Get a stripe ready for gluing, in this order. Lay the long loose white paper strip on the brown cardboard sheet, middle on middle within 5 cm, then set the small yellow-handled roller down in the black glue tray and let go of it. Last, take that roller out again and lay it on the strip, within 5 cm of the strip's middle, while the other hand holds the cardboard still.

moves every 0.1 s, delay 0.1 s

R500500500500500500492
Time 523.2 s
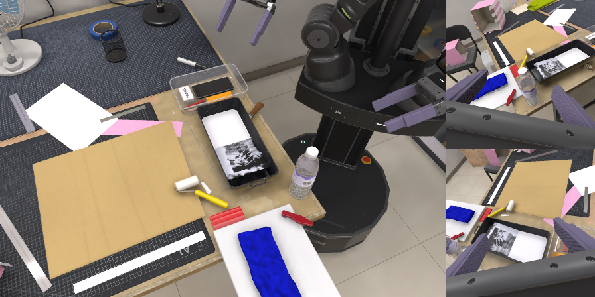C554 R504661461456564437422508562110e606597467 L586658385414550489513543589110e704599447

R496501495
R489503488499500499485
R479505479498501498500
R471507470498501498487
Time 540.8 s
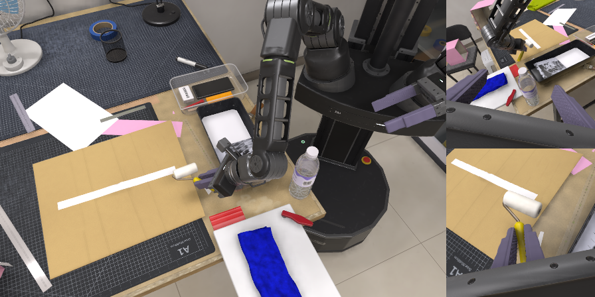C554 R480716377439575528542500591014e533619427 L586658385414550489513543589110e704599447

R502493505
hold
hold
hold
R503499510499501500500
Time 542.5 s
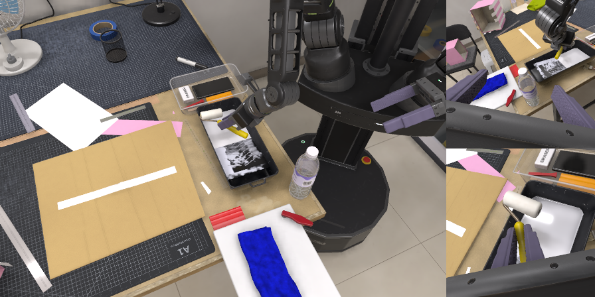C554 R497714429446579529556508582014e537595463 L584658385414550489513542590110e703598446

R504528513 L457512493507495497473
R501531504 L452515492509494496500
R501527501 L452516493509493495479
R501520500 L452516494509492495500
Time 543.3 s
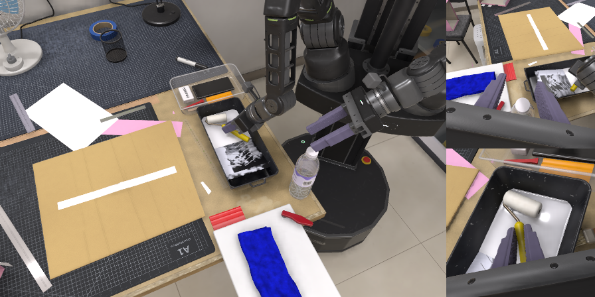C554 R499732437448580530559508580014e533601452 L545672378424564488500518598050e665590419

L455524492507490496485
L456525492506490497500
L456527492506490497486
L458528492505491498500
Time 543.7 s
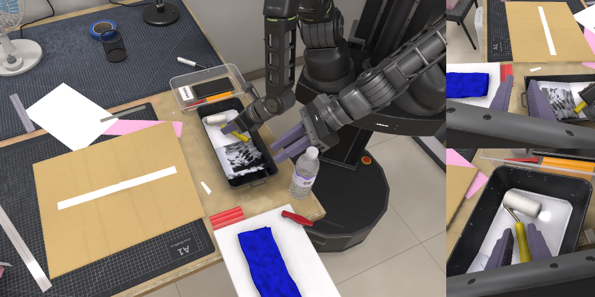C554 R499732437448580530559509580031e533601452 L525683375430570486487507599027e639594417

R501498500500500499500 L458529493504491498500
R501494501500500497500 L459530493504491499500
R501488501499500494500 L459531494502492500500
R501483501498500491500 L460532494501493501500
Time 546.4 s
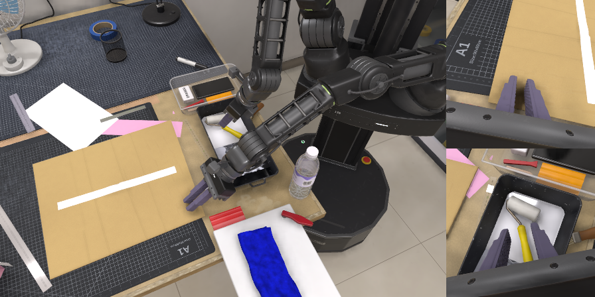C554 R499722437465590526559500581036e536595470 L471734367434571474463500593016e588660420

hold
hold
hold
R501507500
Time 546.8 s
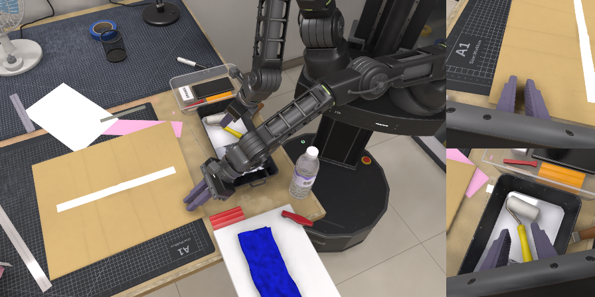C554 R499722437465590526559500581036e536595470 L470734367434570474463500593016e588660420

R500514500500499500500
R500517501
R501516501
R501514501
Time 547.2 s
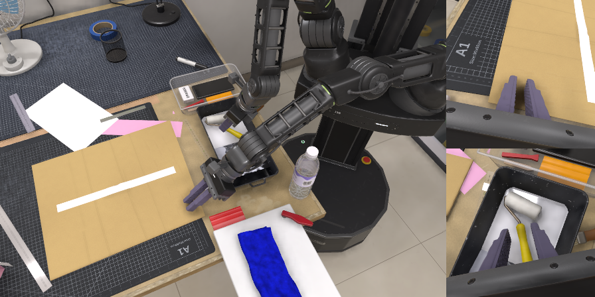C554 R499729437465590526558500581036e534596466 L470734367434570474463500593016e588660420

R501511501
R501506500
hold
hold
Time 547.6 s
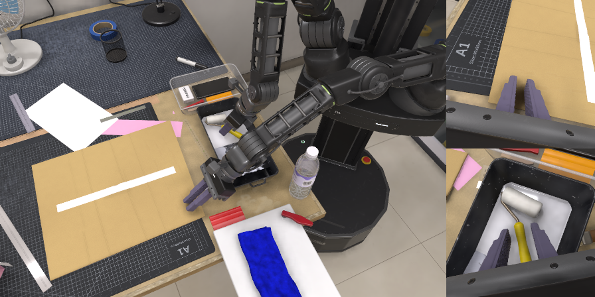C554 R499733437465590525558500581036e532598461 L470734367434570474463500593016e588660420

R501499500500500500464
hold
hold
hold
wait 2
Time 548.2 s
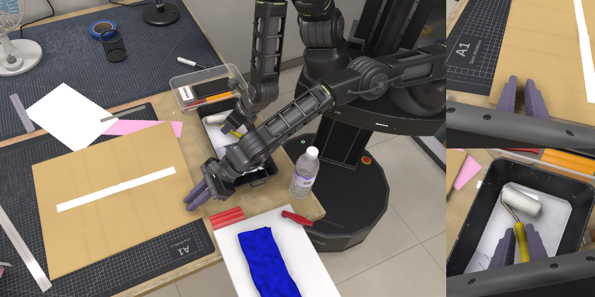C554 R499733437465590526558500581016e532598461 L470734367434570474463500593016e588660420

hold
hold
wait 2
R501489501
R501478500
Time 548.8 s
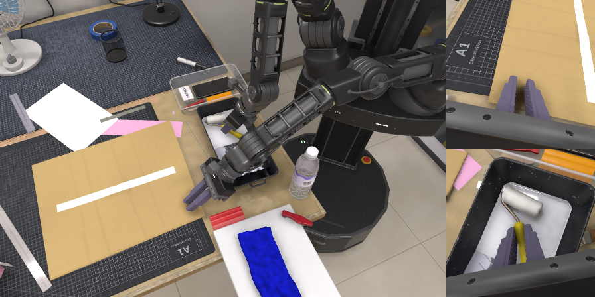C554 R499733437465590526558500581014e532598461 L470734367434570474463500593016e588660420

R501467500
R500462500
R497468498
R494479496
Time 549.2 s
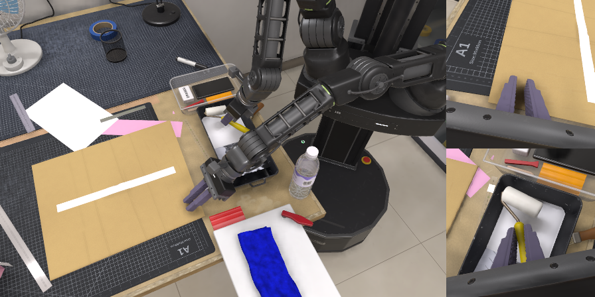C554 R498720437465590525558500581014e537594473 L470734367434570474464500593016e588660420

R496489497
hold
hold
hold
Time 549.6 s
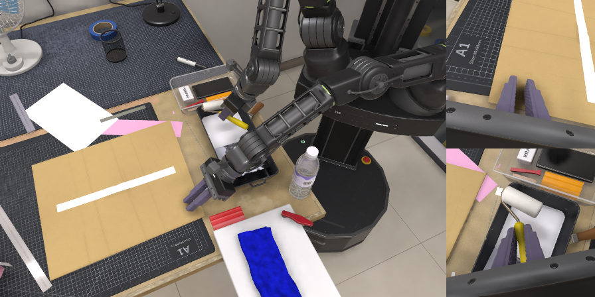C554 R497714436465590526558500581014e538593476 L470734367434570474464500593016e588660420

R493499495500497501500
R483499489500493501500
R472499482500489500500
R464499476501485501500
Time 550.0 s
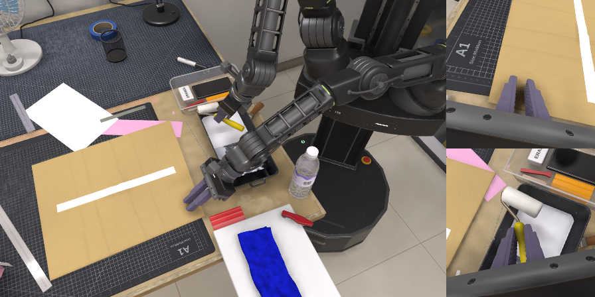C554 R491714432463590523552500585014e537594474 L470734367434570474464500593016e588660420

R460499473501483502500
R459499472500482502500
R459498472500482501500
R459498472500482501500
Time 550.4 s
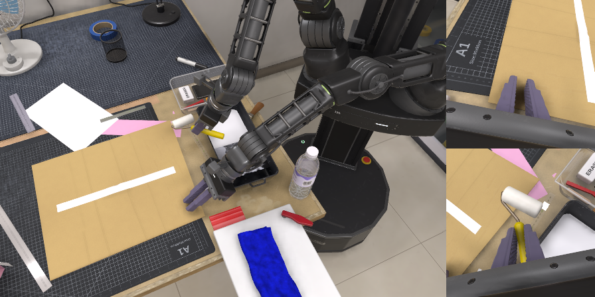C554 R473715420457589515529498596014e533597467 L470734367434570474463500593016e588659420

R460499472500482502500
R461499472500482502500
R461500471500482502500
R459502471500482501500
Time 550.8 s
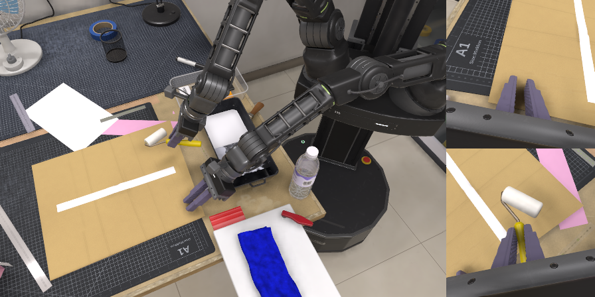C554 R456715408454589504503497600014e528601460 L470734367434570474463500593016e588659420

R459505471500482501500
R458506471500483502500
R458507470500484502500
R459509470500484501500
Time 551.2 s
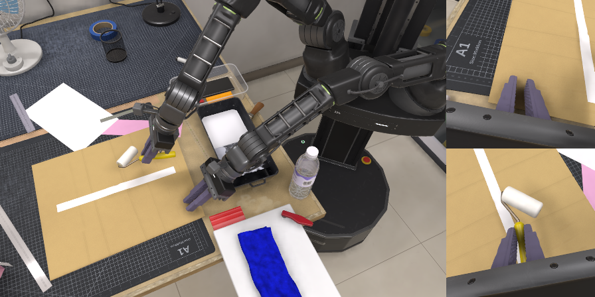C554 R437718395453588493478496597014e519611454 L470734367434571474463500593016e588659420

R462511473499484501500
R468514478499486502500
R480519486499492502500
R493523493499497501500
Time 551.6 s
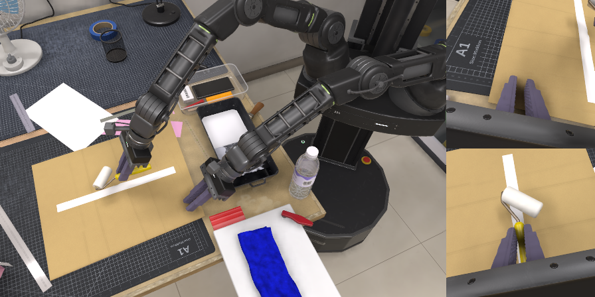C554 R421724384455588484458495590014e508626449 L470734367434571474463500593016e588659420

R499520498
R501515500
R501509501
R501503500500500500524
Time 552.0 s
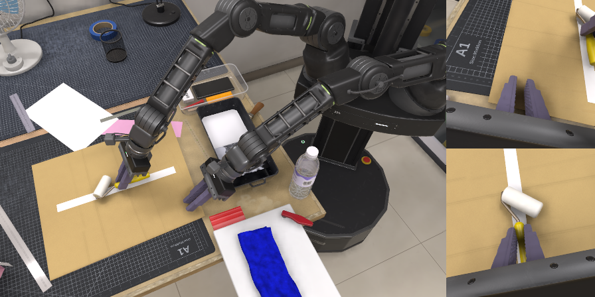C554 R420732383455587482456496590014e505633447 L470734367434571474463500593016e588659420

hold
hold
hold
hold
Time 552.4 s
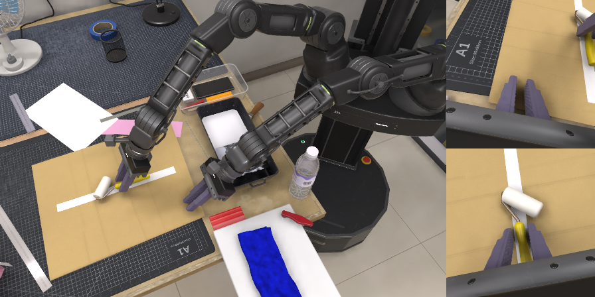C554 R420733383455588482456496590031e505634447 L470734367434570474463500593016e588659420

hold
R501499501
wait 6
R502490500
R502479501500500500503
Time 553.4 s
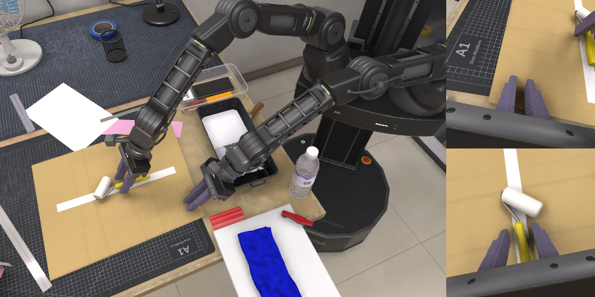C554 R420733383455588482456496590038e505634447 L470734367434570474463500593016e588659420

R503471503500500501500
R505468507499501502515
R509464515496502505500
R513462523494503508519 L503501501
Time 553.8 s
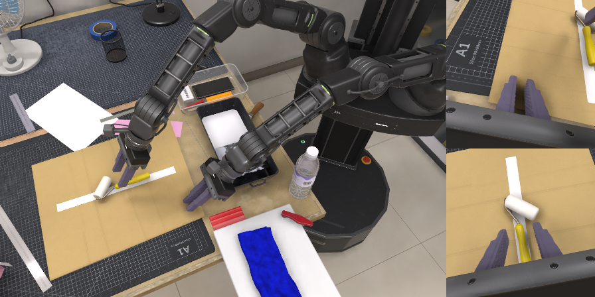C554 R421722384453587482457496590048e508626450 L470734367434570474463500593016e588659420

R515463526494504509500 L503494501
R516466525494504509518 L503484501
R513473521495503507500 L502472501
R509482514497502504500 L503466502500500500512
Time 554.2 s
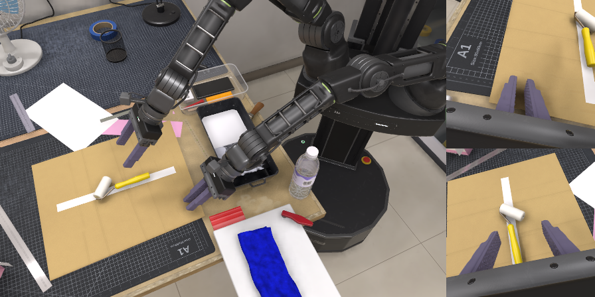C554 R427707395441578477462499593076e520608459 L471731367434571474463500593016e588657420

R505492507499501502500 L506463502
L509461503500500500528
L511458504
L512459505500500500534
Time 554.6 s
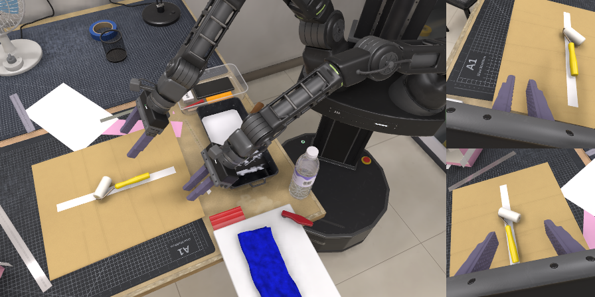C554 R429702398438575476464500593080e524603462 L472716367434571474463500593026e590644423

L511468503
L508479502
L504489501
R501499501
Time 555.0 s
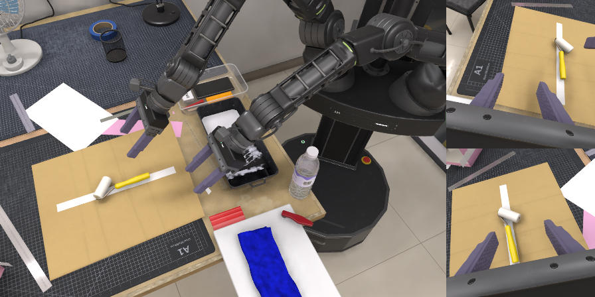C554 R429702398438575476464500593080e524604462 L476702369434571474464500593060e593632426

L502499501
hold
hold
L501499501
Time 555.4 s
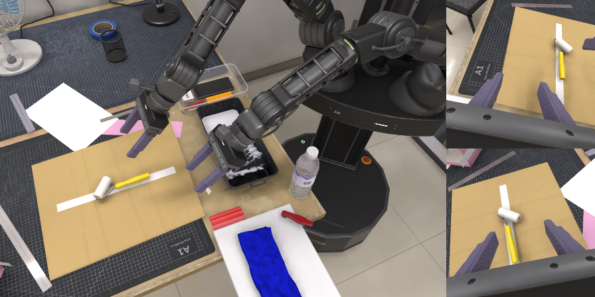C554 R429702398438575476464500593080e524604462 L477701369434571474463500593060e594631426

hold
hold
L502498501
hold
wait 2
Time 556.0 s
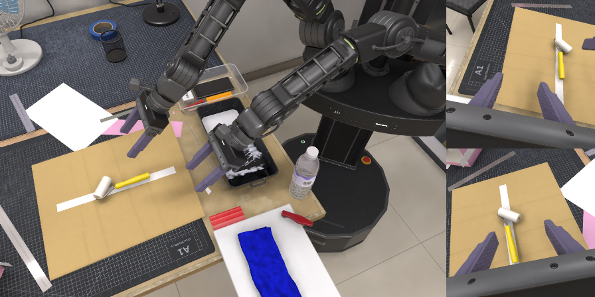C554 R429702398438575476464500593080e524604462 L477701369434571474463500593060e594631426

hold
hold
hold
hold
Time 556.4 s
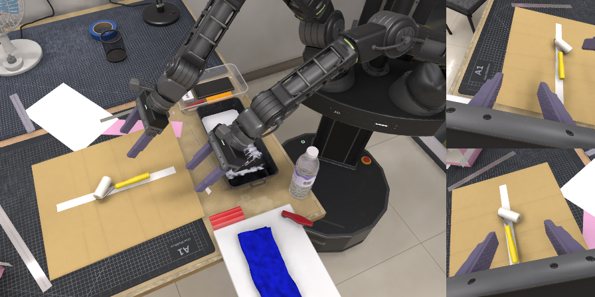C554 R429702398438575476464500593080e524604462 L477701369434571474463500593060e594631426

hold
hold
hold
hold
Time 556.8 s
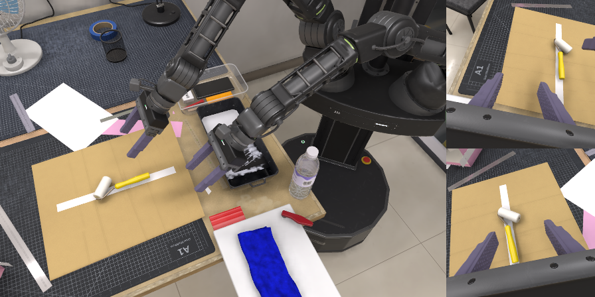C554 R429702398438575476464500593080e524604462 L477701369434571474463500593060e594631426

done
